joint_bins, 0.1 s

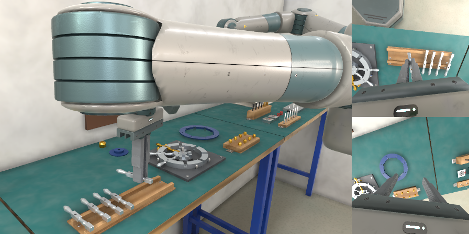R joints 111 35 -108 101 -74 82 -96, 607 -176 958, 0 0 -100, -36 -93 0, 87. L joints 106 76 -114 129 86 -81 -111, 437 412 843, 1 2 -100, -28 96 2, 9. Torso joints 619. Base. Camera -37 809 1186, 65 -71 -29, -73 -68 4

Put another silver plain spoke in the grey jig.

128 128 128 128 128 128 128 173 126 120 129 131 125 129 167 0 129 128 128 128
